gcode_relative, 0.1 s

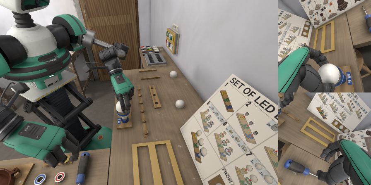R 506 -276 955, 1 0 -100, 89 45 1, 32, tips 15 23 124, 24 71 125, 6 70 125, -10 40 66, -22 39 59. L 510 2 912, 2 1 -100, -83 55 -2, 46, tips 15 -10 125, 24 -71 125, 7 -72 125, -10 -43 56, -22 -42 51. Base. Camera 797 -351 1297, -40 71 -58, 89 46 -6

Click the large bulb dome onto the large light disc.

T1 G91 G1 X0.0 Y0.0 Z0.0 A0.0 B0.0 C0.0 S32.2
T2 G91 G1 X0.0 Y0.0 Z-1.8 A0.0 B0.0 C0.0 S31.5
